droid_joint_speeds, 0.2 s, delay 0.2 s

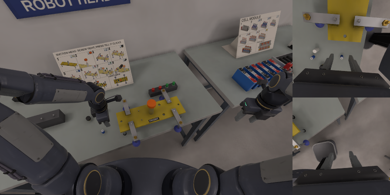R joints 17 3 -13 110 -20 58 -16, 325 -421 1068, 0 0 -100, -10 -100 0, 50. L joints 5 21 8 126 -37 40 -39, 352 210 974, 0 0 -100, -94 -33 0, 48. Torso joints 589. Base. Head 1 54. Camera 45 1 1594, 59 2 -81, 3 -100 0

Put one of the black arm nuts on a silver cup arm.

[0.00, 0.00, 0.00, 0.00, 0.00, 0.00, 0.00, 0.54, 0.03, 0.09, -0.44, -0.26, 0.22, -0.05, 1.12, 0.56, 0.000, 0.000, 0.000, 0.00, 0.00, 0.00]
